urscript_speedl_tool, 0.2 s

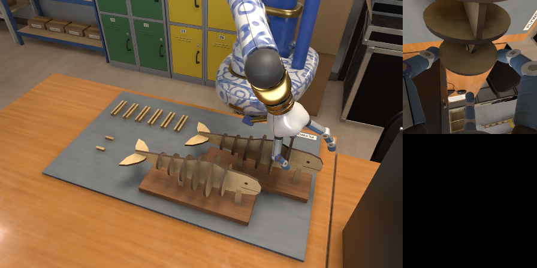R 234 523 526, 47 88 4, 67 -38 63, 102, tips 0 -57 146, 44 27 147, -59 34 148. Base. Camera 686, 0 67 74, 100 1 0

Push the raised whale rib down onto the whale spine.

speedl(in_tool([0.000, 0.000, 0.000, 0.00, 0.00, 0.00]), a=5)
rq_move(97)
set_thumb([0.000, 0.000, 0.000])
set_index([0.000, 0.000, 0.000])
set_middle([-0.005, 0.003, 0.000])
set_base([0.000, 0.000, 0.00])
